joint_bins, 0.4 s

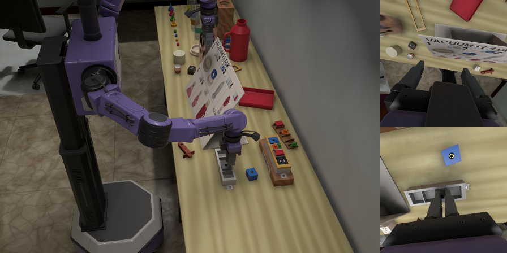R joints 97 57 63 91 70 82 7, 534 -331 75, 1 0 -100, 4 -100 0, 12. L joints 154 16 21 94 -2 -79 45, 518 201 316, 0 0 -100, 0 -100 0, 94. Torso joints 823. Base. Camera 249 -1343 1185, 9 74 -67, 99 -12 0

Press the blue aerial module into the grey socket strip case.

111 89 133 46 153 128 59 135 129 128 128 129 128 128 128 255 128 128 128 128
